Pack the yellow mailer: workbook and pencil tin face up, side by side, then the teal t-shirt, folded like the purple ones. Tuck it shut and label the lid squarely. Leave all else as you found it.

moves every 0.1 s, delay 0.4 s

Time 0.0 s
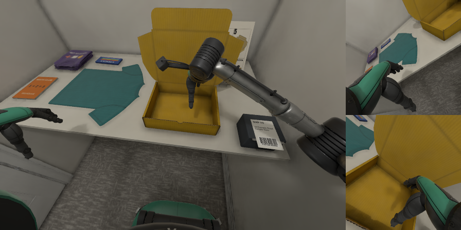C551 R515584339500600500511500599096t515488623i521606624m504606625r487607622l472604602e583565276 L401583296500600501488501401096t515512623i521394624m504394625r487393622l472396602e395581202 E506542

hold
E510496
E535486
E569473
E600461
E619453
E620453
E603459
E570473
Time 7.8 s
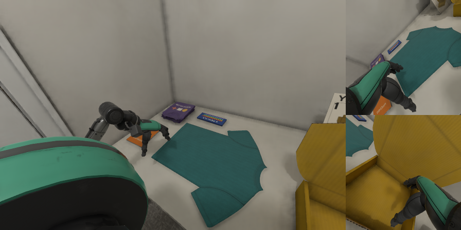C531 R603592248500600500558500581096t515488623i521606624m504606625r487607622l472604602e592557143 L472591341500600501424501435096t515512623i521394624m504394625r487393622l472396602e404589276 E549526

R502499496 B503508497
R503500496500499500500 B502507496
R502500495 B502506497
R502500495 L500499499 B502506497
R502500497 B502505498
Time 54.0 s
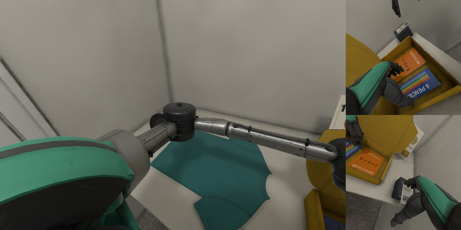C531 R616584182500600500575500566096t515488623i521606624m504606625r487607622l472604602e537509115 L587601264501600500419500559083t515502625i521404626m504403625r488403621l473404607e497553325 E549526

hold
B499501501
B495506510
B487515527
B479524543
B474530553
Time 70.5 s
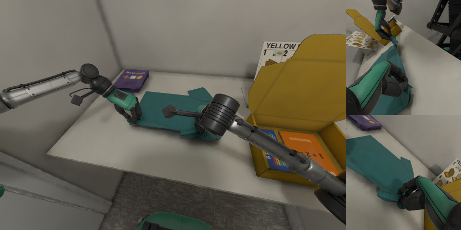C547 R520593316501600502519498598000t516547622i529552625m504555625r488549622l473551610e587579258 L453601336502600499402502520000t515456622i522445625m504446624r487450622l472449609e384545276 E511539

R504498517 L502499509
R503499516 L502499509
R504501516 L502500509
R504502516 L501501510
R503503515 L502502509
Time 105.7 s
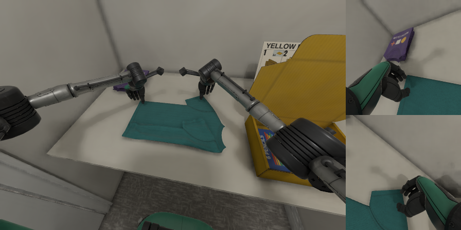C547 R533607382500600500526500597027t515526624i521568625m504568625r487569621l472570609e560561279 L455608376500600501554501416027t515474624i521432626m504432626r488432622l473430609e406548296 E511539

hold
hold
R500502500 L500502500
R501504499 L501505500
R500506499 L501507499
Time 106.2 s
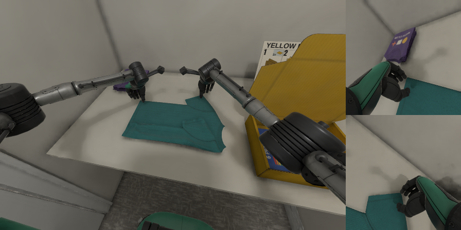C547 R533608384500600501526499597027t515526624i521568625m504568625r487569621l472570609e558560280 L454608378499600501555502417027t515474624i521432626m504432626r488432622l473430609e407547297 E511539

R500507499 L501508499
R500508498 L501509499
R500507498 L501508499
R500506499 L500506500
R500504500 L500504500
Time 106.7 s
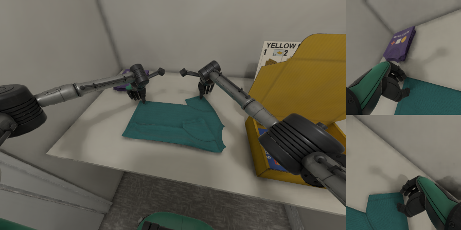C547 R533610384500600501526499597027t515526624i521568625m504568625r487569621l472570609e558561280 L455610377499600501555502417027t515474624i521432626m504432626r488432622l473430609e408549297 E511539

hold
hold
hold
R500500499
R500501499 L500501500
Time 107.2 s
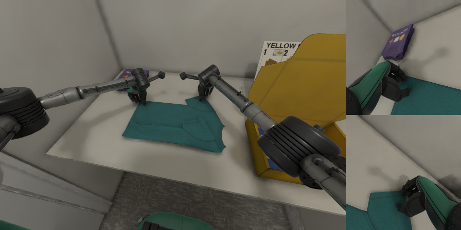C547 R533613384500600501526499597027t515526624i521568625m504568625r487569621l472570609e558562279 L455614377499600501555502417027t515474624i521432626m504432626r488432622l473430609e408550297 E511539

R500502500 L500503500
R500502500 L500503500
R500503500 L500503500
R500503500 L500504500m500499500
Rt500499501
Lt501501500
hold
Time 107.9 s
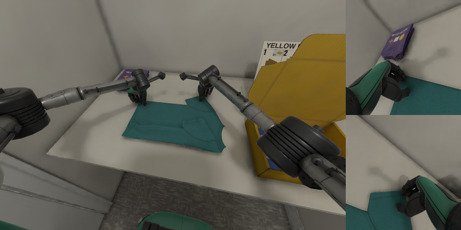C547 R533613384500600501526499597027t515526624i521568625m504568625r487569621l472570609e557562280 L455614378499600502555502417027t515474624i521432626m504432626r488432622l473430609e409550297 E511539

hold
Rt500501500i500498500m500498500r500498500l500499500 Lt501499501i500502500m500501500r500501500l500501500
Rt500504499m500499500r500495500l500495500 L501504499t501497500i500504499r500506500l500507500
R500503499t501510498i500495499m500498500r500495500 Lt501491498i500507498m500503499r500507500
Rt502517495i499492498m500497499r500496500l501496500 L500504499t502483495i500510497m500505498r500506500l500506500
R500503499t503523492i499488496m500494498l501498500 L500503499t502479493i500511497m500506498
R500503499t502522491i499488496m500493498r500498500l500498500 L500503499t502479492i500511497m500506499
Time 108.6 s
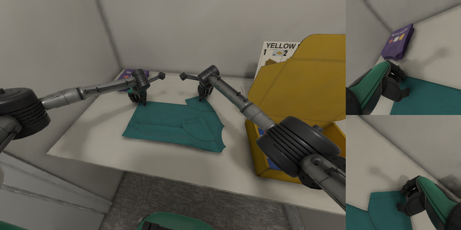C547 R533613384500600501526499597024t515528624i521567625m504567625r487566622l472568609e557562280 L455614378499600502555502417024t514473624i521435625m504433625r488435622l472433609e409550297 E511539

Rt502517492i500490497m500494498r500498500l500498500 L501502498t502483493i499510497m500506499r500502500l500502500
R500502498m500496499r500498500l500498500 L501502498r500502500l500502500
Rt502517492i500488496m500496499r500497500l500497500 L501503499t502484493i499512496m500505499r500503500l500503500
R500503499 L501504499t502485493r500504500l500503500
R499504498t503517492i499485495m500496499r500497500l500497500 L500504498t502484493i500513496m500505499l500503500
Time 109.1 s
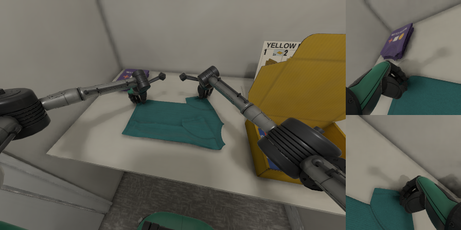C547 R533614383500600501526499597000t517546619i521559623m504559623r487562622l472564609e558563279 L455615377499600502555502417000t516456620i521442624m504441623r488440622l472438609e409551297 E511539

Rt503516492 L501504498l500503500
Rt503517491i499483494m500497499r500498500l500498500 Lt503480490i500516494m500506498r500502500
R500505498t503518490i499482494m500497500r500498500l500498500 L501505498t503479490i499517494m501507498l500502500
Rt503519490m500497500r500498500 L501505498t503477488i499517493r500502500
R500504498t503519489i498481493m500496499r500498500l500498500 Lt503475486i498519492m501508497l500502500
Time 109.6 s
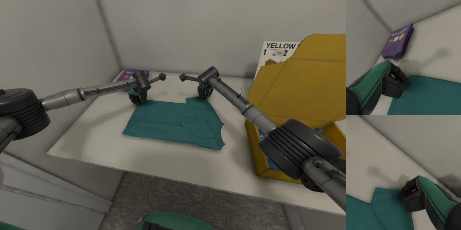C547 R533614383500600502526498597000t516549619i521560624m504555622r487558622l472560609e559563279 L455615377499600502555503417000t516456621i521443624m504442624r488444622l472443609e409551297 E511539

R500505499t504519490i498480492m500496499r500497500l500497500 Lt503474486i499520492r500502500
Rm501495498
R501505500m501495498 L500505499t505473486m500508497
R501504500t505517490i500479491m501494498r500499500l500499500 Li503521491r500501499l501501500
Rr500499500 Lt505472485r500501500l501502500
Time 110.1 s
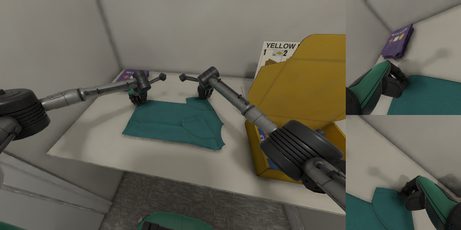C547 R532614383500600502526498597000t514554618i520559625m504554623r487554622l472556609e559564279 L456615377499600502555503417000t514457621i516443625m505444624r488447622l472445609e408551297 E511539

Rt504518489i498480491l500499500 Lm500508496r500501500
Ri496487494m500494497r500499500l500499500 Lr500501500
Rt504514491r500499500l500499500 L501505499
R500501501t501483508i499506503m500502502r500498500l500499500 L500501501500500500500
Rt500486509i498504504m500499503r500495500l500496500 Li499522491
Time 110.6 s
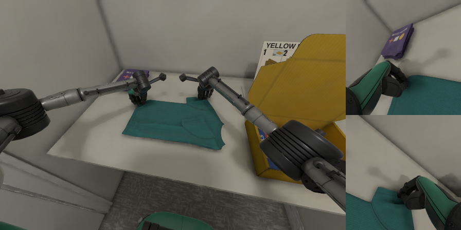C547 R533614382500600501526499597000t515558616i523549622m504554623r487553622l472555609e559564279 L456614376499600502555503417000t517456622i520443625m504446624r488448622l473447609e408551297 E511539

Rt500487508i497503503m500499502r500495500l501496500
Rt501490506i499499501m500497501l501496500 Lt503472485m501506498r500501500
R501503500t501492504i499496499m501495500 Li498522490m501506498l500501500
Ri499495499m501494500 Lt503471484r500501500
Rt502494503i499497499m501498499 Li498523490m500507497r500501500l500502500
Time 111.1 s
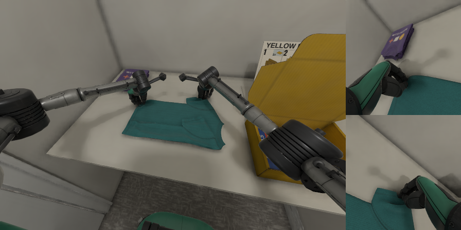C547 R532613382500600501526499597000t514556620i522552625m503553625r487548622l472551609e559564279 L456614376499600503555503417000t517456622i521443626m504448623r488449622l473447609e408551297 E511539

Rt503507496i498489495m501494496 Lr500501500
Rt505520488i497482491m502490494
Rt506525485i496479490m502488494 Lt504470483i499524489r500501500
Rt505523485
Lm501506497
hold
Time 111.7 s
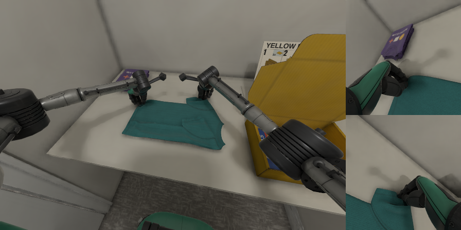C547 R533613382500600501526499597000t514557620i522550625m504551625r487547622l473549609e559563279 L456614377499600503555503417000t516456622i519443626m504449623r488451622l473449609e408551297 E511539

Lm501506497
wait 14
R500500501
hold
Rt503522486
R500501500i495480490
hold
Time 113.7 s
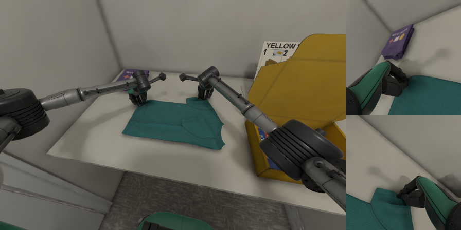C547 R533613382500600501526499597000t516557620i524551626m506551626r487547622l473549609e559563279 L455614377499600503555503417000t518456622i522444626m505449623r488451622l473449609e408551297 E511539

R500502500t503518489i495482491m498490494r500501500l499501500
R499503499501501500500t501504497i497491496m498495497r500503500l499503501
R499503500t500485503i498502499m499504499r500508500l499507500
R500502502t501478505i498511501m500508501r500511500l500511501
R501502503t501481505i498508501m500507501r500507500l500505500
R501501504t501479507i500512502m500509502r500506500l500505500
